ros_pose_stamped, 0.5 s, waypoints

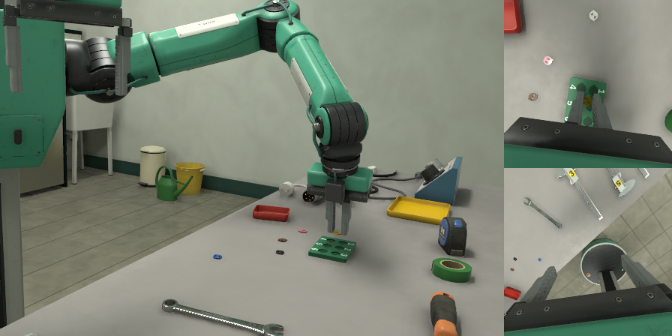R 525 107 297, 0 0 -100, 0 -100 0, 110. L 484 596 43, -15 21 -97, 80 60 1, 15. Camera 1143 0 326, -84 50 -20, 50 86 6
right_pose: {position: {x: 0.5253, y: 0.1073, z: 0.2971}, orientation: {x: 1.000, y: 0.000, z: -0.001, w: 0.001}}
right_gripper: {position: 0.1100}
left_pose: {position: {x: 0.4844, y: 0.5962, z: 0.0434}, orientation: {x: -0.445, y: -0.886, z: -0.062, w: 0.116}}
left_gripper: {position: 0.0152}

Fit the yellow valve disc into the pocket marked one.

right_pose: {position: {x: 0.5257, y: 0.1070, z: 0.2970}, orientation: {x: 1.000, y: 0.000, z: -0.001, w: 0.000}}
left_pose: {position: {x: 0.4847, y: 0.6155, z: 0.0332}, orientation: {x: -0.452, y: -0.881, z: -0.066, w: 0.119}}
left_gripper: {position: 0.0131}
